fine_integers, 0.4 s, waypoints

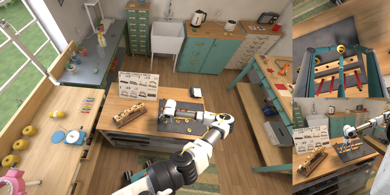R 417 -401 47, 0 0 -100, 99 17 0, 38, tips 0 -25 200, 22 13 199, -22 13 200. Base. Camera 52 -27 1175, 51 -23 -83, -40 -91 0
41747,-40086,4688,-20201,-24038,70,3818,0,-2519,19958,2227,1288,19929,-2211,1283,19986,0,0,0

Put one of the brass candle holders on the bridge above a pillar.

41754,-40076,4022,-20202,-24045,72,758,0,-858,19544,283,120,19325,-219,91,19325,7,10,0
